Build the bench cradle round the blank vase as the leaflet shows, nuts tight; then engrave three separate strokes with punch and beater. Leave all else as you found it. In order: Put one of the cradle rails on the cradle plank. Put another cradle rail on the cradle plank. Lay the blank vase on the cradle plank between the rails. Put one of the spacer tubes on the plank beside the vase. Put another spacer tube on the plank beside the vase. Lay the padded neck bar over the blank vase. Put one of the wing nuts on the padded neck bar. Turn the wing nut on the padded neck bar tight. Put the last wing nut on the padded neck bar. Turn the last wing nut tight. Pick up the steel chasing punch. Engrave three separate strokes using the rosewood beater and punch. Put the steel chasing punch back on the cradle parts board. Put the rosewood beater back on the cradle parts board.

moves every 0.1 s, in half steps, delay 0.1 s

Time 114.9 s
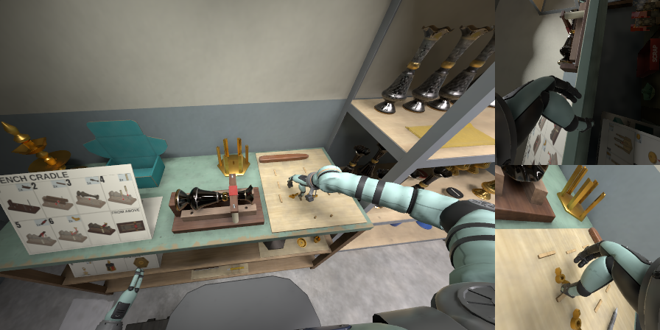C547 R552648352500600500449500586043t512511604i518567605m504566605e612578282 L400674279470550581446561443044t513490604i517433605m503433605e376596230 E494544

Rt500504500i500495500m500496500
Rt500504500i500495500
Rt500504500
Rt500506499i500497499m500498499
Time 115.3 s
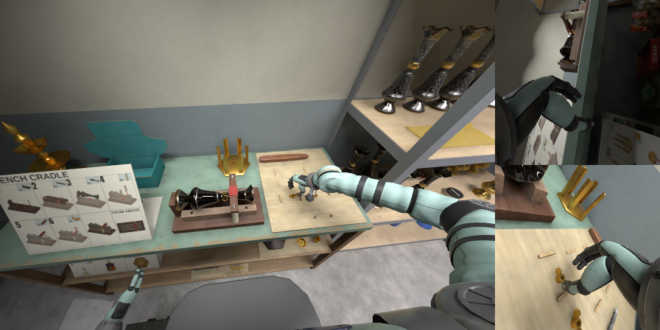C547 R552648352500600500449500586033t513516604i518561605m504562605e612578283 L400674279470550581446561443044t513490604i517433605m503433605e376596230 E494544

Rt500501500i500499500m500499500
Rt500504500i500497500m500498500
Rt501510498i500493499m500496499
Rt500499500i500501500m500501500
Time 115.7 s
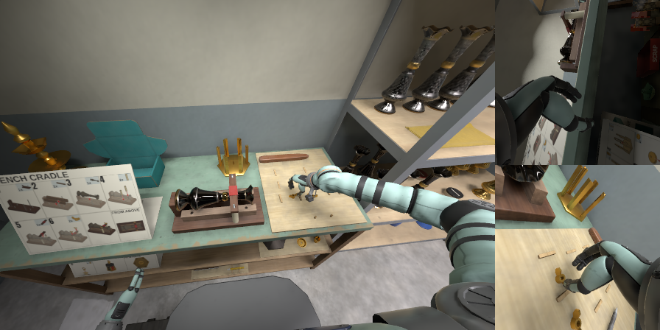C547 R552648352500600500449500586027t513520604i518559605m504560605e612578282 L400674279470550581446561443044t513490604i517433605m503433605e376596230 E494544

Ri500503501
hold
R500500498t500497501
R498520498
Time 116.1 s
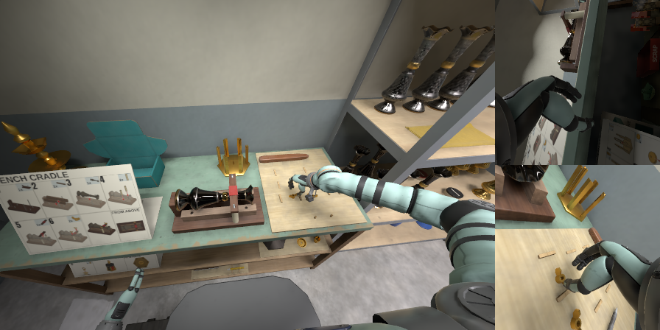C547 R552648352500600500449500586029t513519604i518560606m504561605e612578282 L400674279470550581446561443044t513490604i517433605m503433605e376596230 E494544

R498542498
R500544498
R500534498
R500518498
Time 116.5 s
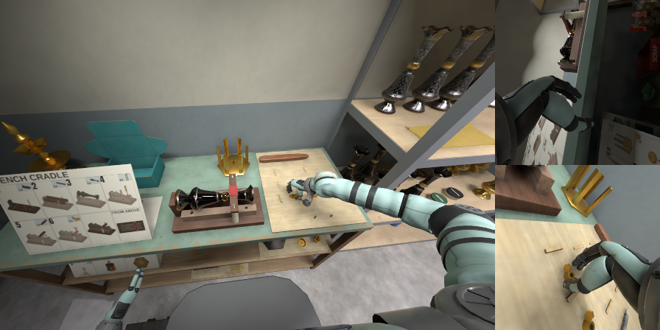C547 R551657352500600500449500586030t513518605i518560606m504561605e610582282 L400674279470550581446561443044t513490604i517433605m503433605e376596230 E494544

hold
hold
hold
Rt500504500i500496500m500497500
Rt500506500i500494500m500495500
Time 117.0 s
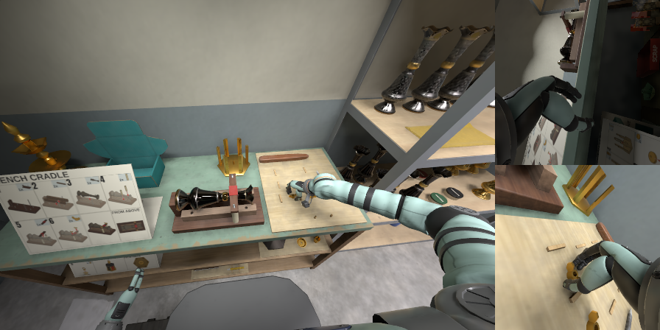C547 R551658352500600500449500586030t513518605i517560606m504561605e609584283 L400674279470550581446561443044t513490604i517433605m503433605e376596230 E494544

hold
Rt500506500i500493500m500495500
Rt500506500i500494500m500495500
Ri500494500m500495500
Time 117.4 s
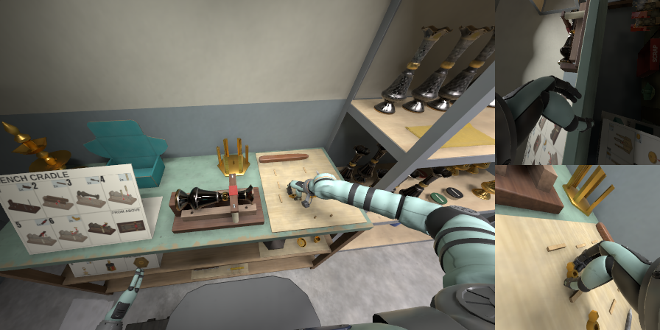C546 R551658352500600500449500586021t512521605i517553606m504555605e609584283 L400674279470550581446561443044t513490604i517433605m503433605e376596231 E494544

Rt500507499i500493499m500495500
Rt500508499i500493499m500495500
Rt500508499i500494500m500495500
Rt500503499i500499500m500499500
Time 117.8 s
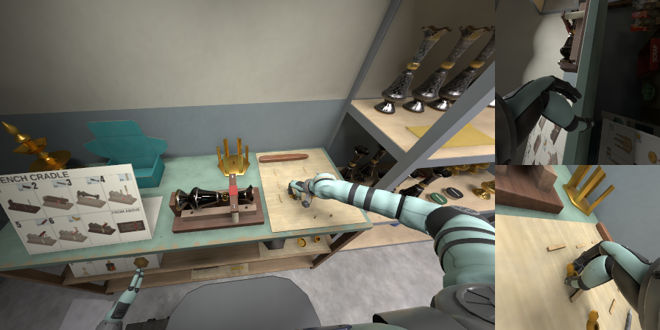C546 R551658352500600500449500586012t512524605i518547606m504550606e609584283 L400674279470550581446561443044t513490604i517433605m503433605e376596231 E494544

Rt501510497i500495498m500498499
Rt502518494i499491495m500496497
Rt502522492i499488494m500494497
Ri499490495
